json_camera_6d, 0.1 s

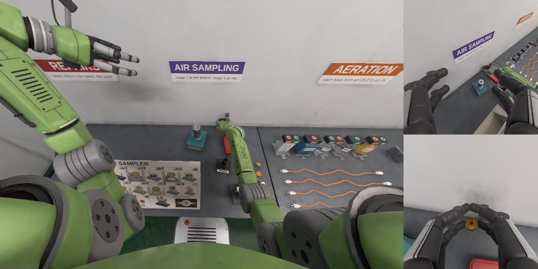R 137 -85 927, -14 -35 93, 99 -14 10, 0, tips 18 -8 146, 18 5 146, -18 19 146, -18 -17 146. L -235 -225 407, 56 -16 81, 73 56 -39, 85, tips 18 50 147, 18 -50 147, -18 -50 147, -18 50 147. Base. Camera 799, 0 -57 -82
{"right": {"position": [0.137, -0.085, 0.927], "rotation": [-0.094, -0.927, -0.364, 0.985, -0.139, 0.100], "gripper": 0.000, "thumb": [0.018, -0.008, 0.146], "index": [0.018, 0.005, 0.146], "middle": [-0.018, 0.019, 0.146], "ring": [-0.018, -0.017, 0.146]}, "left": {"position": [-0.235, -0.225, 0.407], "rotation": [0.388, -0.814, -0.432, 0.733, 0.557, -0.391], "gripper": 0.085, "thumb": [0.018, 0.050, 0.147], "index": [0.018, -0.050, 0.147], "middle": [-0.018, -0.050, 0.147], "ring": [-0.018, 0.050, 0.147]}, "base": [0.000, 0.000, 0.000]}

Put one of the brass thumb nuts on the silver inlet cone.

{"right": {"position": [0.119, -0.093, 0.883], "rotation": [-0.216, -0.898, -0.383, 0.922, -0.316, 0.222], "gripper": 0.000, "thumb": [0.018, -0.005, 0.145], "index": [0.018, 0.000, 0.144], "middle": [-0.018, 0.014, 0.145], "ring": [-0.018, -0.012, 0.145]}, "left": {"position": [-0.235, -0.225, 0.407], "rotation": [0.389, -0.814, -0.432, 0.733, 0.557, -0.390], "gripper": 0.085, "thumb": [0.018, 0.050, 0.147], "index": [0.018, -0.051, 0.146], "middle": [-0.018, -0.051, 0.147], "ring": [-0.018, 0.051, 0.147]}, "base": [0.000, 0.000, 0.000]}
